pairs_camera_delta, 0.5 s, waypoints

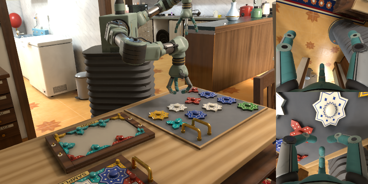R 204 5 1244, 5 94 34, -89 -11 44, 30, tips 0 -24 132, 20 11 132, -20 12 133. L 330 -413 1679, 5 94 34, -16 35 -92, 142, tips 0 82 147, 71 -41 147, -71 -41 147. Base. Camera 507, -6 -94 -34

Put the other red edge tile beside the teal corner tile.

R: position x=+109 y=-49 z=+144 rotation rx=+0.2 ry=-2.1 rz=-1.0 thumb thumb_x=+0 thumb_y=+0 thumb_z=+0 index index_x=+0 index_y=+0 index_z=+0 middle middle_x=+1 middle_y=+0 middle_z=+0 | L: position x=+0 y=+0 z=+2 rotation rx=-0.1 ry=+0.0 rz=+0.0 | base forward=+0 left=+0 turn_left=+0.0
